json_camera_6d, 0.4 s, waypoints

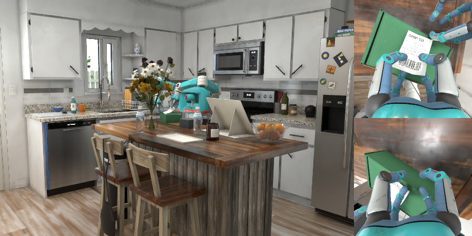R -170 -62 3096, 25 95 -18, 9 16 98, 43, tips 0 -27 123, 27 0 123, 0 30 124, -26 0 123. L -49 -108 3092, -39 92 -4, -92 -39 3, 34, tips 0 25 123, 24 0 123, 0 -23 123, -25 0 123. Base. Camera 1340, 0 -99 -12
{"right": {"position": [-0.170, -0.062, 3.096], "rotation": [-0.963, 0.265, 0.040, 0.085, 0.164, 0.983], "gripper": 0.043, "thumb": [0.000, -0.027, 0.123], "index": [0.027, 0.000, 0.123], "middle": [0.000, 0.030, 0.124], "ring": [-0.026, 0.000, 0.123]}, "left": {"position": [-0.049, -0.108, 3.092], "rotation": [-0.009, -0.046, -0.999, -0.922, -0.385, 0.026], "gripper": 0.034, "thumb": [0.000, 0.025, 0.123], "index": [0.024, 0.000, 0.123], "middle": [0.000, -0.023, 0.123], "ring": [-0.025, 0.000, 0.123]}, "base": [0.000, 0.000, 0.000]}

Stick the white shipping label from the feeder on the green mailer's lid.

{"right": {"position": [-0.170, -0.063, 3.096], "rotation": [-0.963, 0.265, 0.039, 0.085, 0.166, 0.983], "gripper": 0.040, "thumb": [0.000, -0.027, 0.123], "index": [0.027, 0.000, 0.123], "middle": [0.000, 0.027, 0.124], "ring": [-0.027, 0.000, 0.123]}, "left": {"position": [-0.007, -0.129, 3.031], "rotation": [-0.048, 0.286, -0.957, -0.988, -0.154, 0.004], "gripper": 0.036, "thumb": [0.000, 0.024, 0.123], "index": [0.024, 0.000, 0.123], "middle": [0.000, -0.025, 0.123], "ring": [-0.025, 0.000, 0.123]}, "base": [0.000, 0.000, 0.000]}
